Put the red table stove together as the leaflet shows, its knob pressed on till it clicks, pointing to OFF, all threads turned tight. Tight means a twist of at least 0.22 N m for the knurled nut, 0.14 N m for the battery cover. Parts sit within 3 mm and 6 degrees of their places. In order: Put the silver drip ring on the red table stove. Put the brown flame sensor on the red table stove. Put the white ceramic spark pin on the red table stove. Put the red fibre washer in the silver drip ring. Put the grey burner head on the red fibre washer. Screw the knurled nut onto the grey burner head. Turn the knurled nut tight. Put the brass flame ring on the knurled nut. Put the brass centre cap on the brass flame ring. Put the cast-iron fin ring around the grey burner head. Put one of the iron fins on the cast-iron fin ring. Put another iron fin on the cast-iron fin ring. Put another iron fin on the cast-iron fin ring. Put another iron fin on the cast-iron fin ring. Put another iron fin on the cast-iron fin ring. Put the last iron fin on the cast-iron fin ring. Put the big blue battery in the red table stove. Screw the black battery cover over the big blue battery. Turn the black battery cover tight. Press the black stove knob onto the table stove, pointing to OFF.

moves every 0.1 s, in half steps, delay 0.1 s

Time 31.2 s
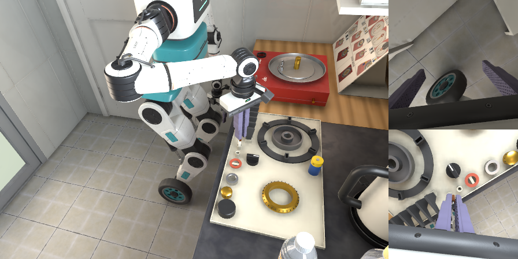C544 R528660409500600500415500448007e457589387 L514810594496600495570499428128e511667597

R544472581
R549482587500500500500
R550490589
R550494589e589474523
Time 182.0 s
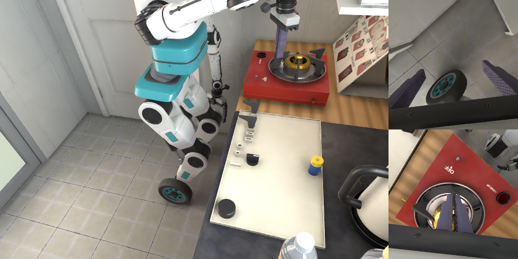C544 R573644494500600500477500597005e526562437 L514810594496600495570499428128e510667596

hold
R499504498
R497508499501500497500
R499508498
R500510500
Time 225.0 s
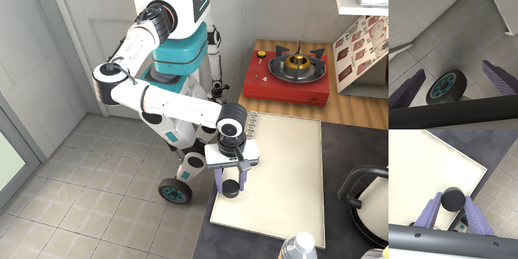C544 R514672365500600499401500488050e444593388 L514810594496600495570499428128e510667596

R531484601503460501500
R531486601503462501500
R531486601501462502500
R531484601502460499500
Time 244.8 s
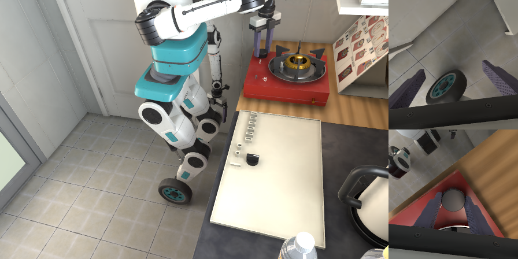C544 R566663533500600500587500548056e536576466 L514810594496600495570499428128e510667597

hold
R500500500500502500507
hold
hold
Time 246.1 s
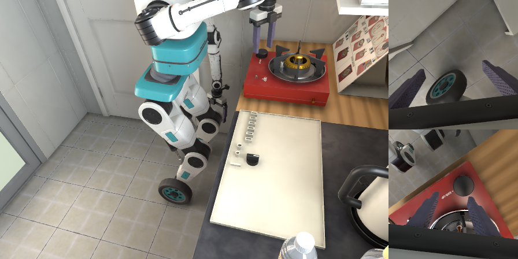C544 R564652522501600500585499553064e534570457 L514810594496600495570499428128e510667597

R476470400499484503500
R476472400499484503500
R476478400498484501500
R477488398498484501500
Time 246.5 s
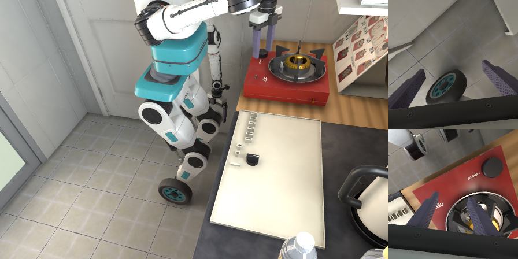C544 R558645500501600501578499563054e527564436 L514810594496600495570499428128e510667596

R478498395499484503500
R478508395499484503500
R475518399498484501500
R476526400498484501500
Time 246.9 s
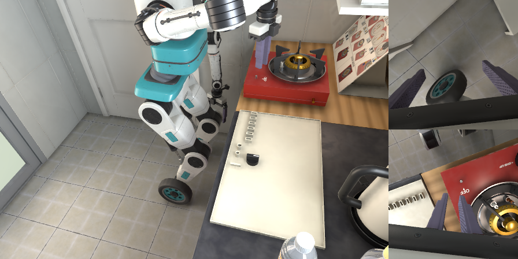C544 R553645477500600501569499572024e515565416 L514810594496600495570499428128e510667597

R478528400498484501500
R479528401498484501500
R479530401498484501500e431522449
R478530400498484501500
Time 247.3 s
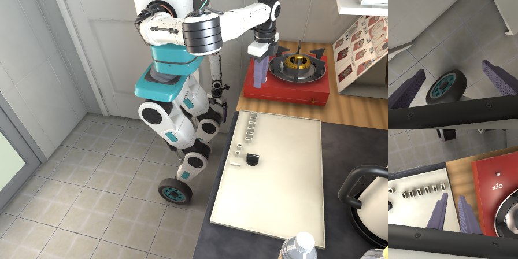C544 R548652455500600501559499580024e500572401 L514810594496600495570499428128e510667597

R478528400498484501500
R477530402498484501500
R477530402500484500500
R478528400500484500500
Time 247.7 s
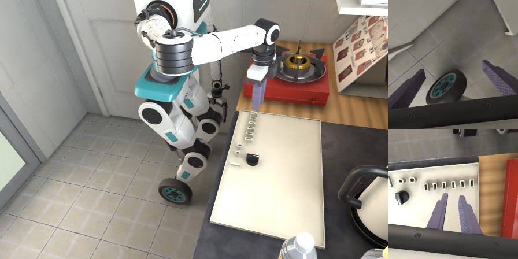C544 R543658433500600501549500587024e484578392 L514810594496600495570499428128e510667597

R478528400498484501500e439520485
R479530401497484499500e446516489
R480528403497484499500
R479528406498484501500
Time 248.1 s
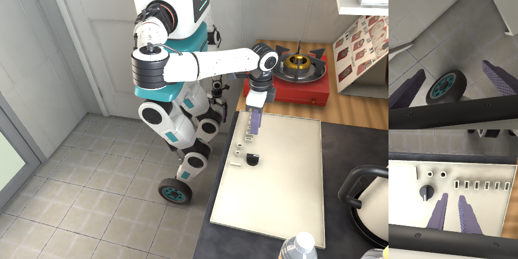C544 R538665410500600500538500593024e469584388 L515810594496600495570499428128e510667596

R482522422500486500500
R488516444500490500500
R494508470
hold
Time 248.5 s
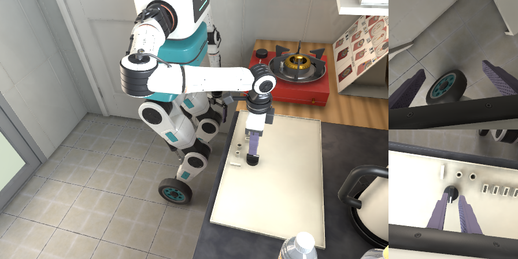C544 R535669395500600501529499596024e462588387 L514810594496600495570499428128e510667596

R500500500497500499500
hold
hold
R502520499
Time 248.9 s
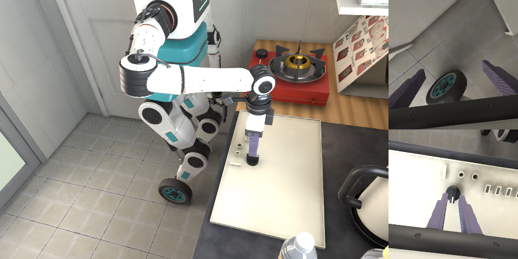C544 R535670394500600500529500596024e461588387 L514810594496600495570499428128e510667596

R502538499
R502542499
R502534499
R500518500
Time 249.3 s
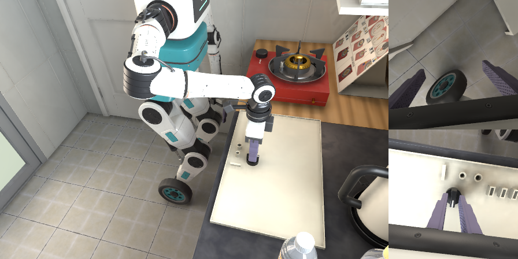C544 R535677394500600500529500596024e463589387 L514810594496600495570499428128e510667596

hold
hold
R500500500500500500476
hold
hold
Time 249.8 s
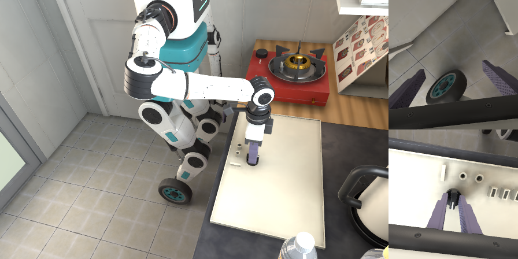C544 R535678394500600500529500596024e464589387 L514810594496600495570499428128e510667596

hold
hold
hold
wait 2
R503480512
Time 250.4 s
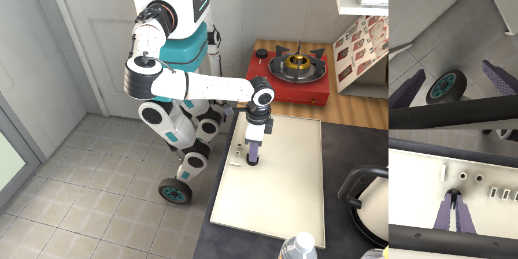C544 R535678394500600500529500596011e464589387 L514810594496600495570499428128e510667596

R505460529
R510458557e514482502
R516466583e531478505
R518472596
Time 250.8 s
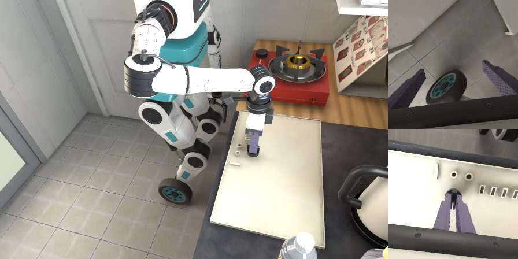C544 R537671404500600500529500596011e467586387 L514810594496600495570499428128e510667596

R518476600
R518478600
R520478601
R520476601e569474522
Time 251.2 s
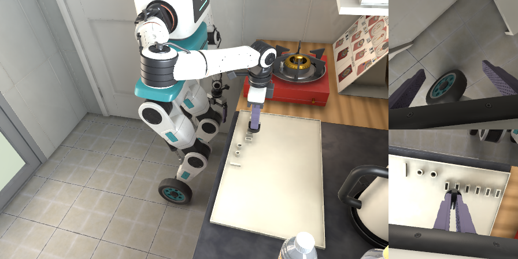C544 R541665426500600499529501596011e480582390 L514810594496600495570499428128e510667596

R518476600e571470528
R518478600e572474534
R519478600e575478539
R519476600e574478546
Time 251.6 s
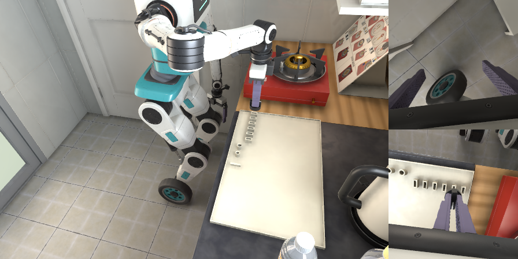C544 R545661446500600499529501596011e492577395 L514810594496600495570499428128e510667596

R518478600e572478552
R519478600e570480557
R519478600e566482563
R517482594e560486564
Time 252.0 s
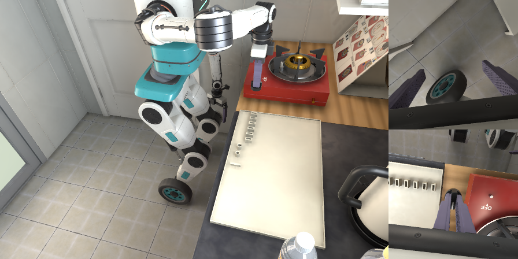C544 R549656468500600499529501596011e509572407 L515810594496600495570499428128e510667596

R516490583e549490560
R512506561
R507516537
R503512516
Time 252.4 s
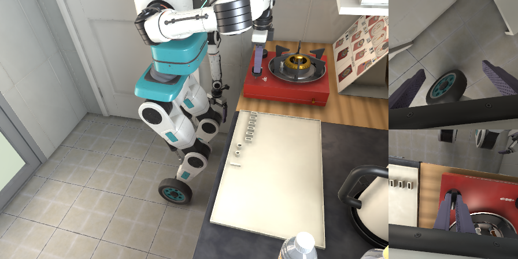C544 R552654486500600499529501596011e521570421 L514810594496600495570499428128e510667596

hold
R500502500
hold
R500500500
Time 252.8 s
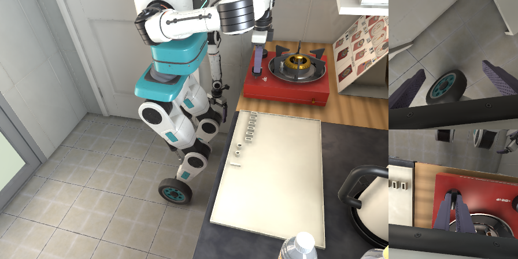C544 R553656488500600500529500596011e522571422 L514810594496600495570499428128e510667596

hold
R500502500
R501506502
R501510502
R500510500
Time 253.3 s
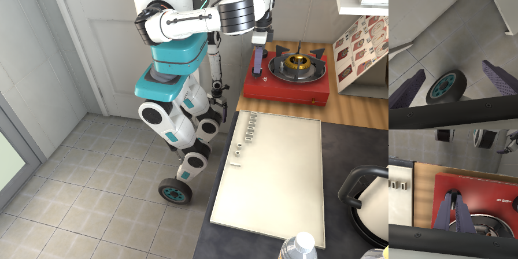C544 R553657489500600500529500596011e522572422 L514810594496600495570499428128e510667596

R500510500
R500512500
R500512500
R500518500
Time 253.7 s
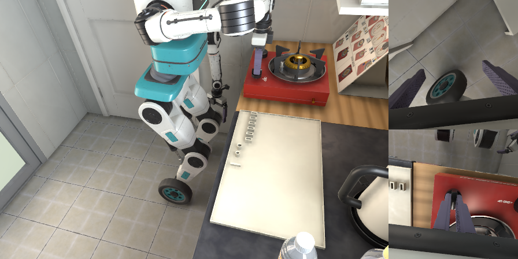C544 R553658489500600500529500596011e523572422 L514810594496600495570499428128e510667596

R500520500
R500522500
R502502499
L500500500
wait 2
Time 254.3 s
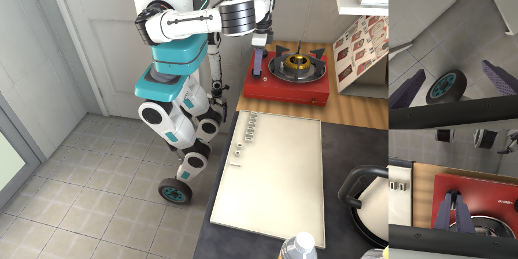C544 R553658489499600500529500596011e523573422 L514810594496600495570499428128e510667596

hold
hold
R500498500
R500492500
R500486500
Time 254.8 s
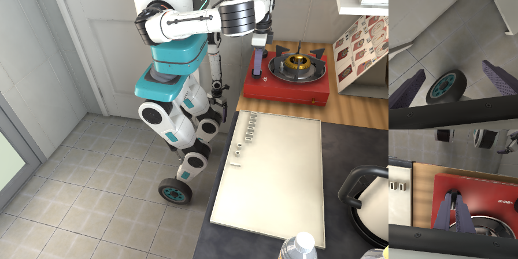C544 R553658489500600500529500596011e522572422 L514809594496600495570499428128e510667597

hold
hold
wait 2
R498504501
R498508501
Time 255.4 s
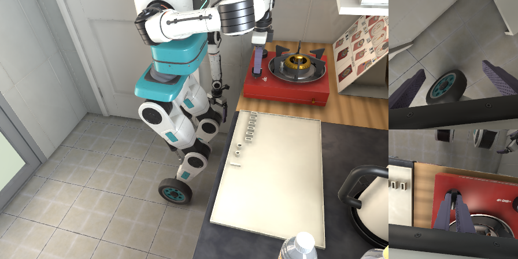C544 R553657489500600500529500596011e522572422 L514809594496600495570499428128e510667597

hold
R500504500
R500504500
R500506500
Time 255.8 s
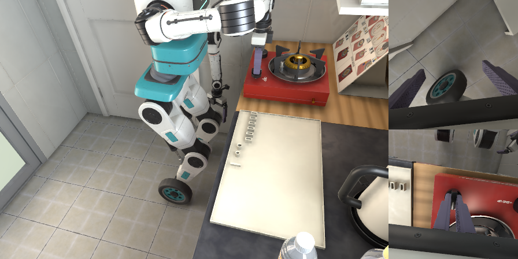C544 R552658489500600500529500596011e522572422 L514809594496600495570499428128e510667597

R500508500
R500512500
R500514500
R500510500
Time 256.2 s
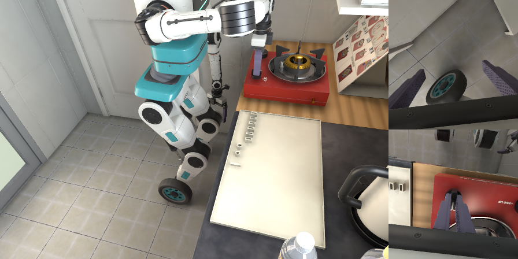C544 R552659489500600500529500596011e523573422 L514809594496600495570499428128e510667597

hold
hold
R500506500
R500512500
R500518500
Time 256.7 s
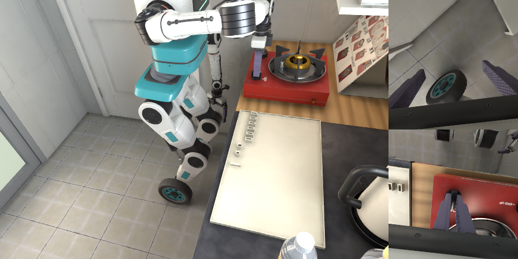C544 R552661489500600500529500596011e523574422 L514809594496600495570499428128e510667597

R500522500
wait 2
R500514500
R498508501
R498500501
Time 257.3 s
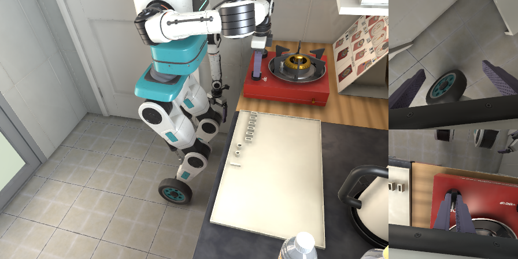C544 R552661489500600500529500596011e523574422 L514809594496600495570499428128e510667597

R498496501
R498494501
hold
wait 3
R500496500500498500510
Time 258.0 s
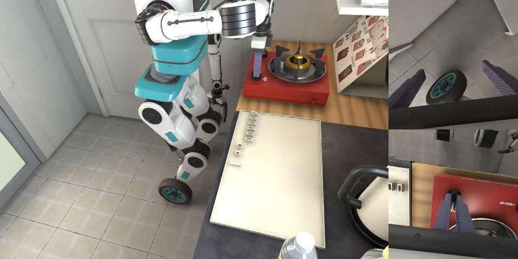C544 R552661489500600500529500596011e523574422 L515810594496600495570499428128e510667597

R500498500500498500513
R500498500500500500500
hold
R500500500
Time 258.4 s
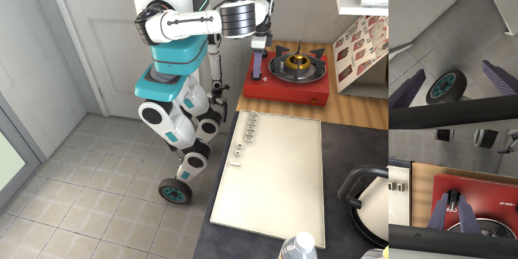C544 R552661489500600500529500596024e523574422 L514809594496600495570499428128e510667597

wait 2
R499480498
R496460495
R481450480
R467450460500500500540
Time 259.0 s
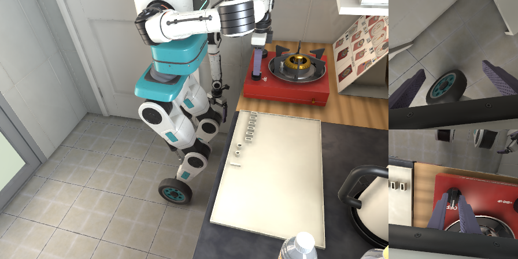C544 R552656488500600500529500596024e522572421 L514809594496600495570499428128e510667597

R454452447500500500540
R449454440500500500540
R446458435498500501540e428482444
R446460435499500503540e423486446
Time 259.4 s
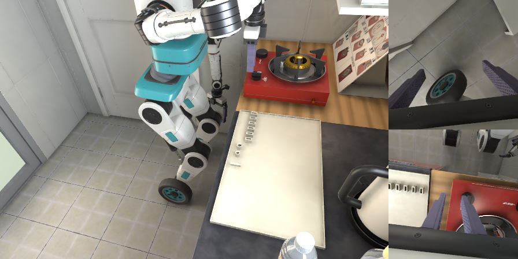C544 R541644475501600500529499596056e505566407 L514809594496600495570499428128e510667597

R447460437499500503536 Le496500495
R449462440
R458470451
R470478466
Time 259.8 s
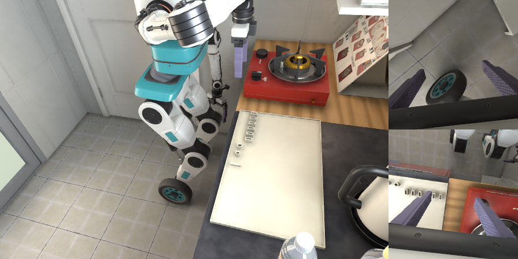C544 R531636463501600500529500596100e492566399 L515809594496600495570499428128e510667596

R484488481
hold
hold
hold
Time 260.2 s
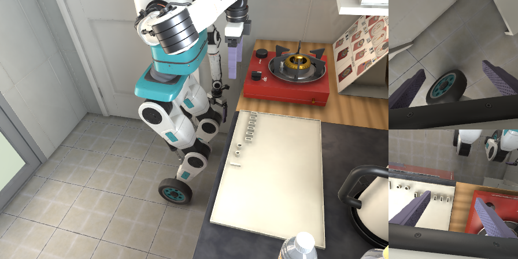C544 R527633458501600500528500596100e485567396 L514809594496600495570499428128e510667596

hold
hold
hold
hold
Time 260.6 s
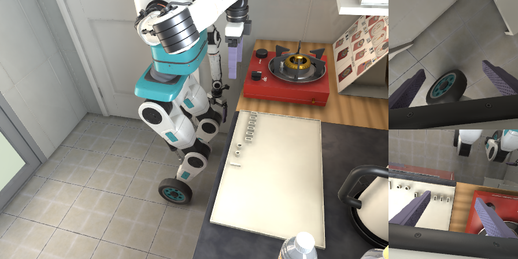C544 R527633459500600500529500596100e486566396 L514809594496600495570499428128e510667596

hold
hold
hold
hold
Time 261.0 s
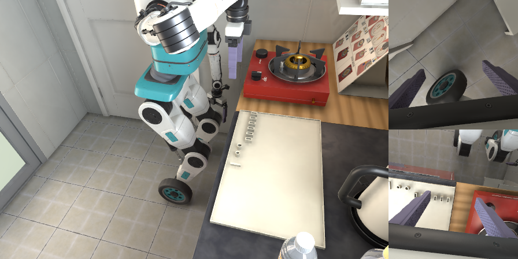C544 R527633459500600500529500596100e486566396 L514809594496600495570499428128e510667596

done
